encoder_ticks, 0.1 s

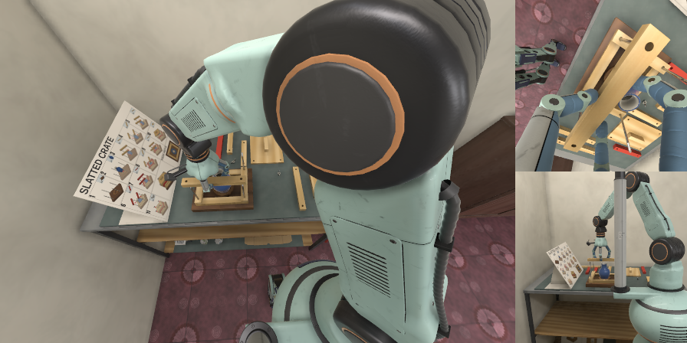R joints -46 24 105 -5 48 48, 341 344 215, 2 1 -100, 100 1 2, 58, tips 0 -13 146, 43 26 147, -41 25 147. Torso joints 319. Base. Camera 38 206 737, 54 -3 -84, -5 -100 0
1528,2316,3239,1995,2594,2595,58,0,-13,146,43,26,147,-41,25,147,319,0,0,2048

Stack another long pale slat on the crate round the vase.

1528,2318,3246,1995,2586,2597,42,0,-8,143,42,22,147,-41,21,147,319,0,0,2048
